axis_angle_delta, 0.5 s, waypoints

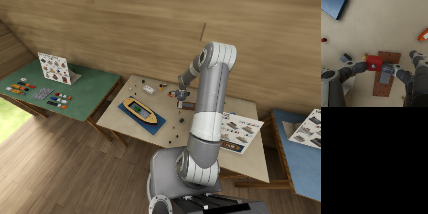R 597 -90 106, 0 0 -100, 98 -20 0, 32, tips 0 -29 159, 30 95 176, 0 26 160, -30 94 177. Base. Camera 12 147 927, 57 -7 -82, -12 -99 0

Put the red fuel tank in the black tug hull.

position: -0.6 10.1 0.4; rotation: -0.01 -0.01 1.00 22.6; gripper: 1.7; thumb: 0.0 0.7 -0.4; index: 0.0 0.0 0.0; middle: 0.0 -0.9 -0.3; ring: 0.0 0.0 0.0
base: 0.0 0.0 0.0
